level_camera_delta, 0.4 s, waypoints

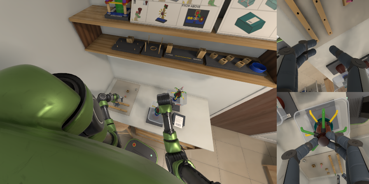R 192 725 338, 1 100 0, -48 0 -88, 14, tips 0 -17 144, 12 15 146, -12 15 146. L -188 850 433, 27 96 11, 73 -27 63, 28, tips 0 23 146, 12 -22 147, -12 -22 147. Base. Camera 1019, 0 83 55, 100 0 0

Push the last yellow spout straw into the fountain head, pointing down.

R500501500500500500486t500521490i500483493m500483493 L382535518486442492501t500500500i500500500m500500500 B500500500
